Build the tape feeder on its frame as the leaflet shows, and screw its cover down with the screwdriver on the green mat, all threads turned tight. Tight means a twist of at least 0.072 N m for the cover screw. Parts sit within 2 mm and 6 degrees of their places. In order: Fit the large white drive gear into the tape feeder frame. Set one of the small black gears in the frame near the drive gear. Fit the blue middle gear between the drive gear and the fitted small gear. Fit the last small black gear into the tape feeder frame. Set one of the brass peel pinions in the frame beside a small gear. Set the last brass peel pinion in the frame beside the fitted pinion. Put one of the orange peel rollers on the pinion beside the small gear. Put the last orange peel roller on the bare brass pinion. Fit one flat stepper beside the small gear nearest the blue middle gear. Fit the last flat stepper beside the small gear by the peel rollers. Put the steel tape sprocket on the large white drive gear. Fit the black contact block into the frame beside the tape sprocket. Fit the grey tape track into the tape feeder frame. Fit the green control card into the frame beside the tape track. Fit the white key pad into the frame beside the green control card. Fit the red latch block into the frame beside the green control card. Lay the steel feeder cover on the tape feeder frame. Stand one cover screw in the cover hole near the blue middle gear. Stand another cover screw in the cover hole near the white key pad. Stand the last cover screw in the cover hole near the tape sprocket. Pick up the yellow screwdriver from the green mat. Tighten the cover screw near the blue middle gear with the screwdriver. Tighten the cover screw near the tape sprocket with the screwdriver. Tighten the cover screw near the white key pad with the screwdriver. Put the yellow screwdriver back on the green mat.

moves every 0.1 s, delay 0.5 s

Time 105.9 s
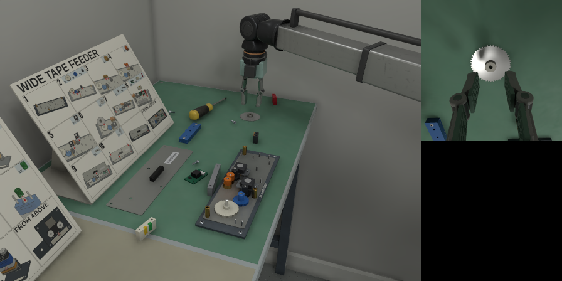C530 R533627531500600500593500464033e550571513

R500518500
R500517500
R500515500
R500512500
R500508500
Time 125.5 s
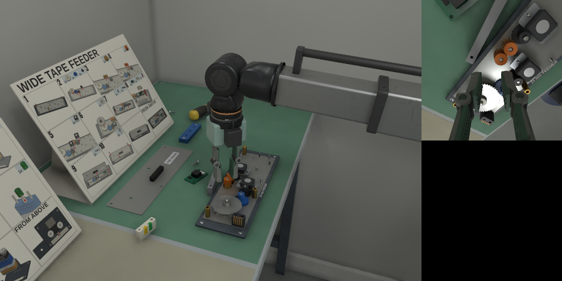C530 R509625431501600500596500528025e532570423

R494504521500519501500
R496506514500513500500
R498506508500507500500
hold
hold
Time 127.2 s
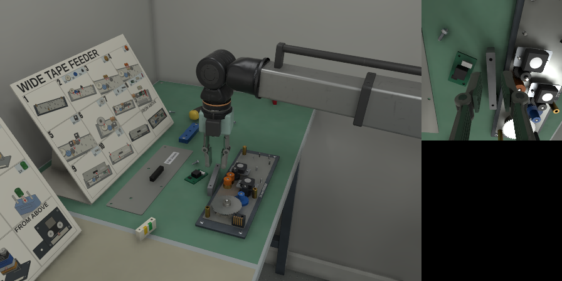C530 R505630447500600500598500480025e527574436

hold
hold
R500500500500500500484
R500500500
hold
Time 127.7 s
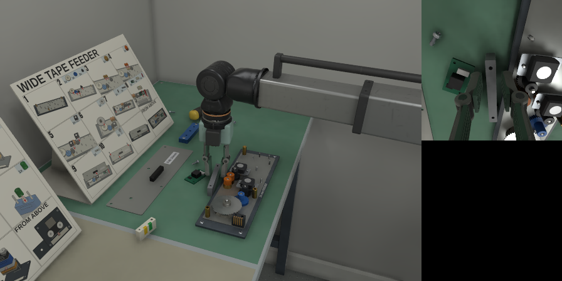C530 R505635447500600500598500480025e527578436

hold
R500500500500500500496
hold
R500500500500500500496
hold
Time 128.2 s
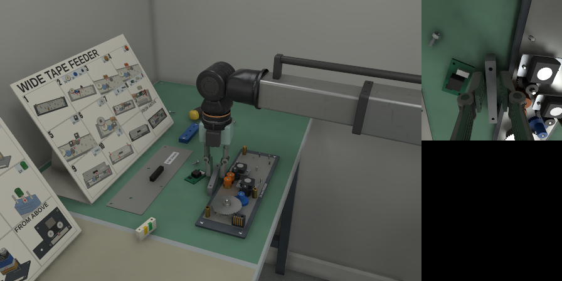C530 R505635447500600500598500480012e527578436

hold
R500496500
R500490500
R500479500
R503471501
R515468503500502500500
R530471506500504500500
R547480509500507500500
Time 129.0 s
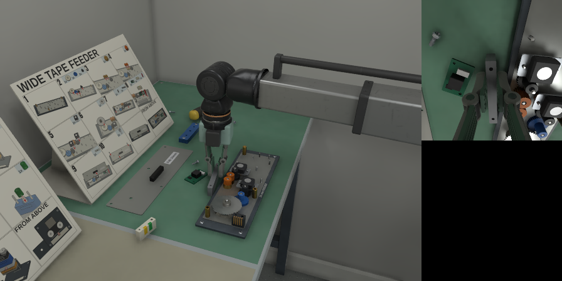C530 R505635447500600500598500480011e527578436

R559489511500508500500
R565498513500509500500
R563502513500509500500
R550508510500507499500
R533513506
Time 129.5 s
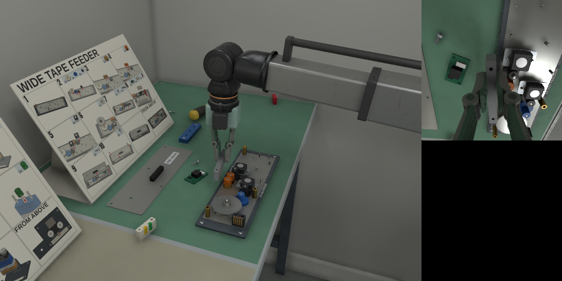C530 R510624448500600500597500477011e531569437

R517514504500502499500
R507511502
hold
hold
hold
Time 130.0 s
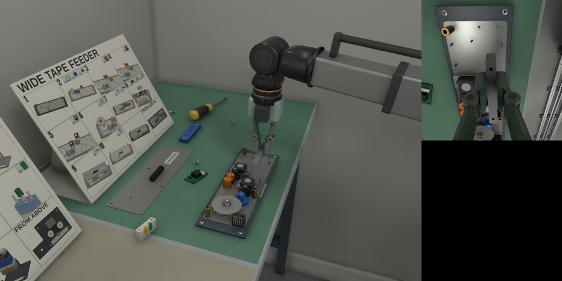C530 R534623453500600500594500466011e554568440

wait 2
R500502500
R500503500
R500505500
R500505500
R500506500
R500506500
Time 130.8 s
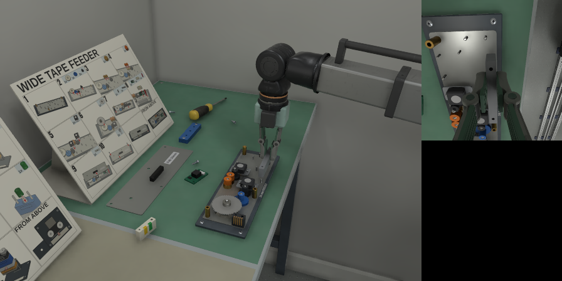C530 R537627454500600500594500465011e558571441

R500506500
R500506500
R500506500
R500506500
R500506500
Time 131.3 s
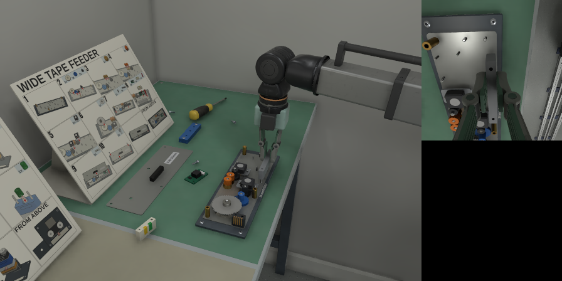C530 R537629454500600500594500465011e558573441

R500505500
hold
hold
hold
R500500500500500500510
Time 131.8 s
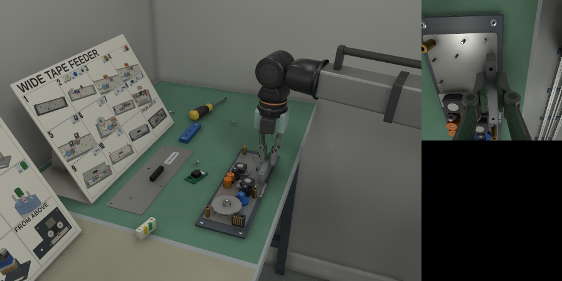C530 R537631454500600500594500465011e558575441

R500500500500500500509
hold
hold
hold
R500496500
R499491499
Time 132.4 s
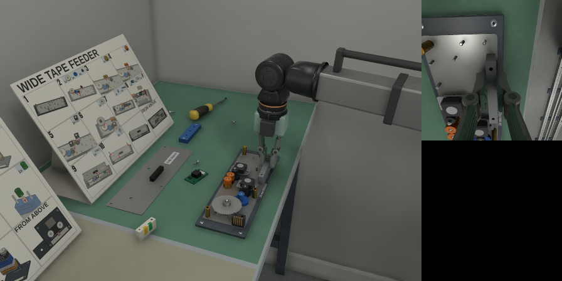C530 R537632454500600500594500465011e558576441

R494483499500502500500
R486478498500503500503
R470481496500506500500
R454488494500509500506
R442495493500512500500
R436498493500513500503
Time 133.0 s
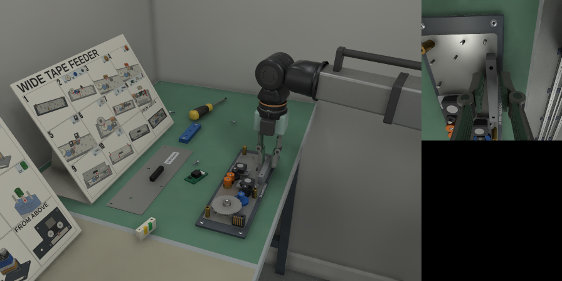C530 R537631454500600500594500465020e558575441

R434499492500513500500
R435500492500513501500
R438501491500513501500
R444503492500512501500
R460505494500508500500
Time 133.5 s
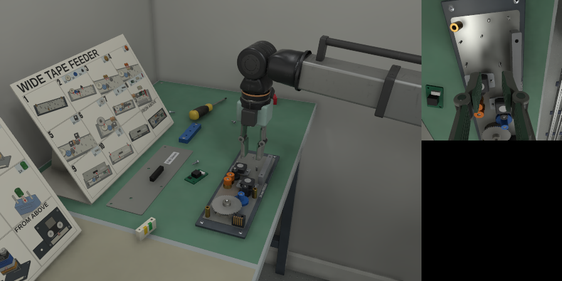C530 R524625452500600500590500457026e546570440

R477506497500505500503
R491505499
hold
hold
hold
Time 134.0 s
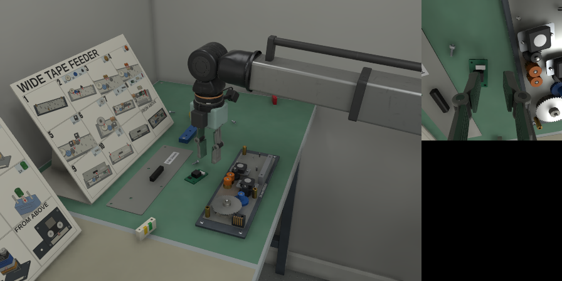C530 R498625448500600500581500441029e521570438

hold
hold
hold
R500502500
R500504500
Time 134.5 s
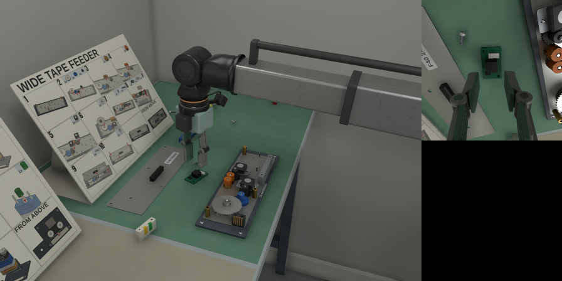C530 R492627448500600500578500437032e515571437

R500509500
R500512501
R500515501
R501517500
R501516500
R500515500
R500511500
R500508500
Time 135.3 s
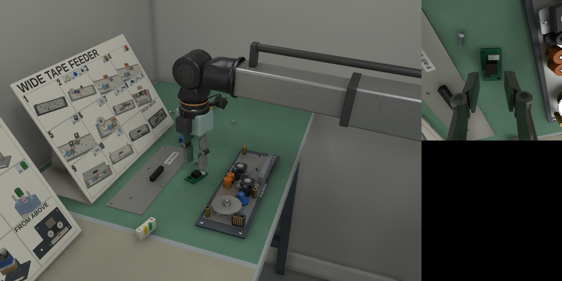C530 R492629448500600500578500437032e515573438

hold
R500502500
R500501500500500500480
hold
hold
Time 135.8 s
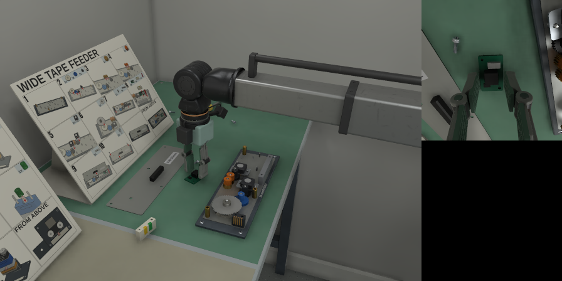C530 R493636448500600500578500437032e515579438

hold
hold
hold
hold
hold
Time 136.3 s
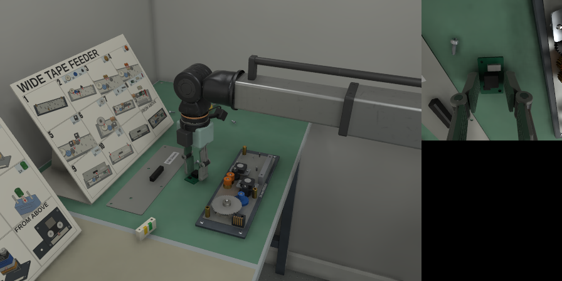C530 R493636448500600500578500437032e515580438

R500496500500500500490
R500491500
R500481500
R502474500500499500500
R511470503500497500500
R524471506500494500500
R540480511500491500500
R551488514500488500500
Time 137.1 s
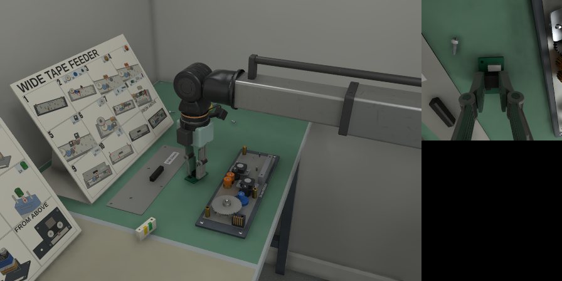C530 R493635448500600500578500437017e515579438

R559495516500486500500
R561499516500486500500
R560502515500486500500
R554505514500487500500
R541510511500490499500
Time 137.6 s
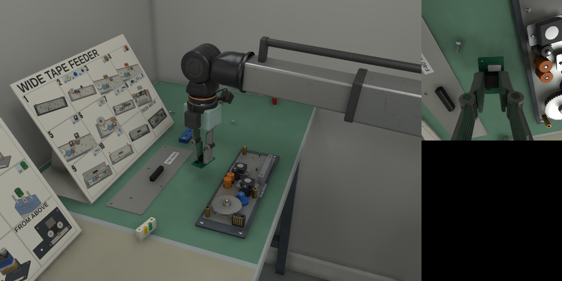C530 R499625449500600500581500442017e521569439

R526513507500494499500
R513513503
R505509501
hold
R500502500
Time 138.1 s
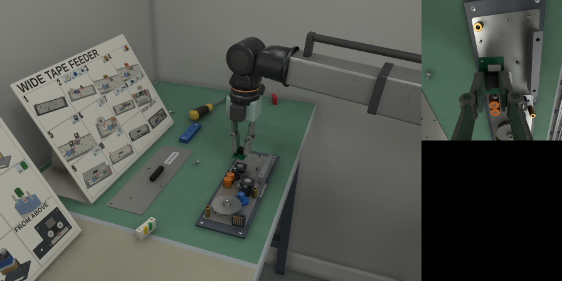C530 R525625456499600500592501460017e548570444

R500501500
hold
hold
hold
R500501500500499500500
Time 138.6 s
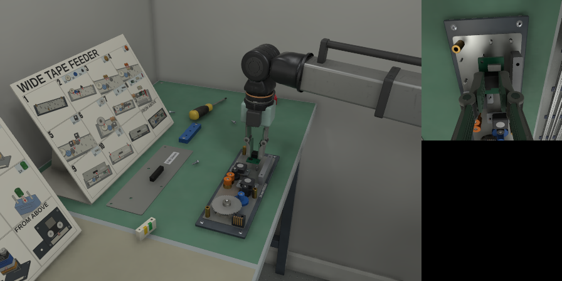C530 R529629458500600500593500464017e551573445

R500502500
R500504500
R500506500
R500507500
R500507500
R500507500
R500507500
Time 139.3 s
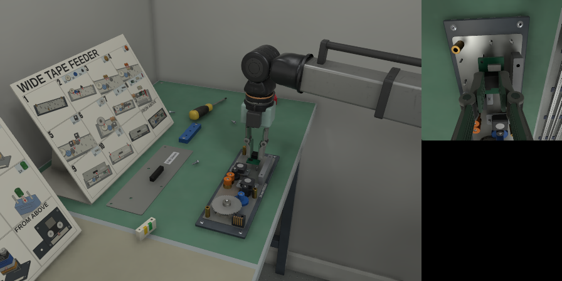C530 R529629458500600500593500464017e551573445

R500507500
R500507500
hold
hold
hold
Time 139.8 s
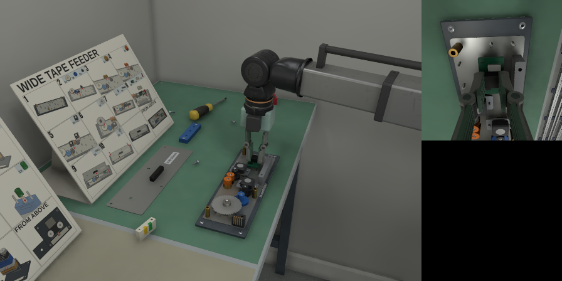C530 R529632458500600500593500464017e551575445

hold
R500500500500500500510
R500500500500500500505
hold
hold
hold
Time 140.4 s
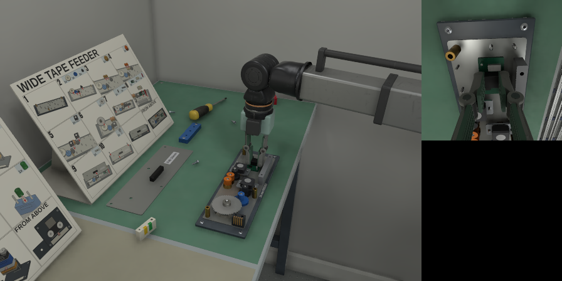C530 R529634458500600500593500464017e551577445

hold
R500498500
R500493500
R498485498
R495476495
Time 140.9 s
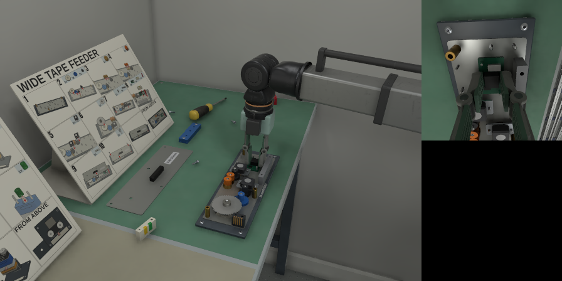C530 R529634458500600500593500464022e551577445

R485475485500501500500
R471481472500503500500
R459489460500505500500
R452495454500506500500
R449498451500506500500
R448500450500506500500
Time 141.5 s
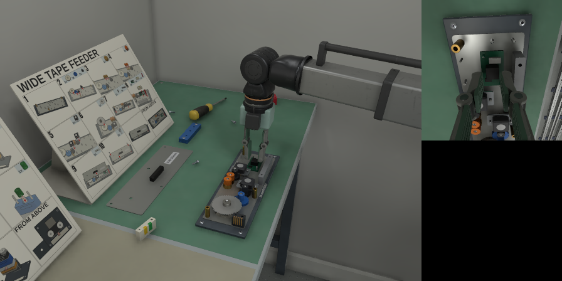C530 R528628456500600500593500464022e549572443

R448500449500506500503
R448500449500506500500
R448500449500505501500
R448500449500505501500
R448500449499505501500
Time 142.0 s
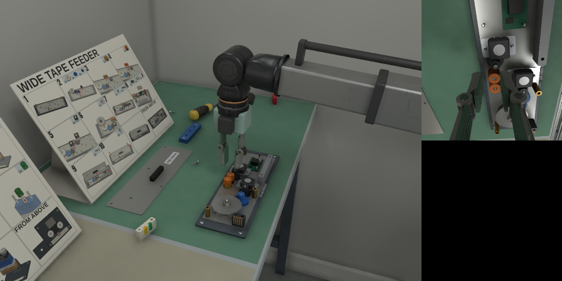C530 R509625438500600500590500457022e532569428

R448500450499506500500
R449500451499506500500
R452501453500506500500
R461503461
R475506475500503501500
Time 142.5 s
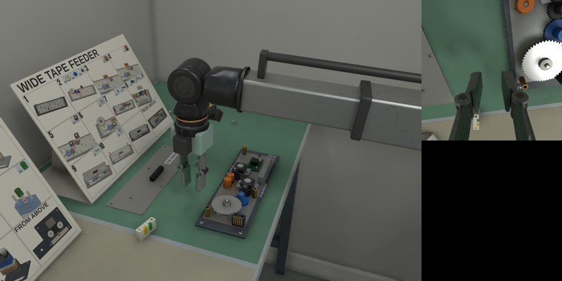C530 R490625419500600501587500451025e516569414

R488506488
R496504496
hold
hold
hold
